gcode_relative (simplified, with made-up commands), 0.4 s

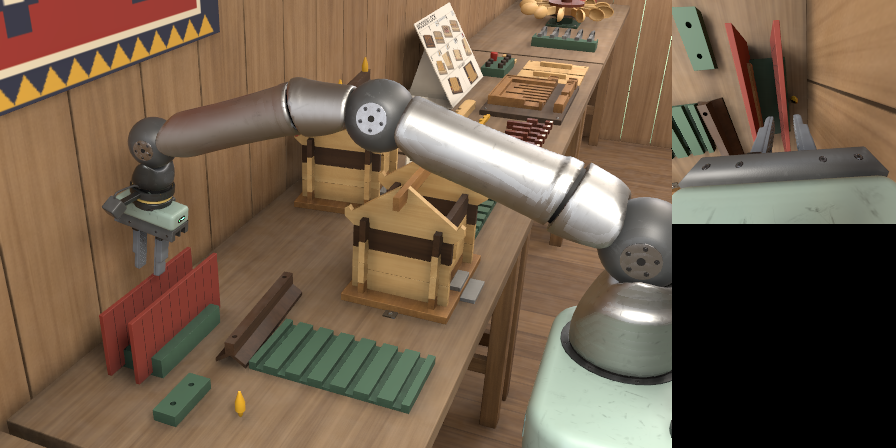R 788 33 153, 15 0 -99, 99 -1 15, 27. Base. Camera 73 950 787, 34 -83 -45, -92 -39 1

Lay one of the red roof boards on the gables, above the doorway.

G91 G1 X0.7 Y0.7 Z-2.4
